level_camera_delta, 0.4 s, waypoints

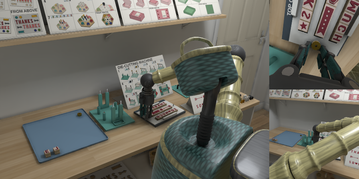R 93 865 1375, 0 100 1, 67 1 -74, 32. Camera 914, 1 45 89, 100 -3 0

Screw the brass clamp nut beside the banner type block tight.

R511500493500418500500
